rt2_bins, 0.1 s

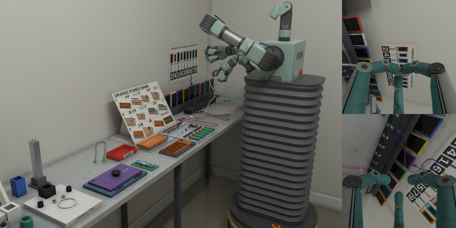R 534 -224 238, 73 0 -69, 69 0 73, 36, tips 0 -26 133, 23 13 133, -23 13 133. L 493 21 422, 97 0 -23, 20 45 87, 9, tips 0 12 132, 11 -2 131, -12 -8 133. Base. Camera -462 1926 679, 52 -81 -29, -84 -54 0

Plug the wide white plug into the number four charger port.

0 128 128 128 128 128 128 189 128 128 128 128 128 128 128 128 128 133 130 142 126 116 128 255 128 128 128 128 128 128 128 128 128 128 128 128
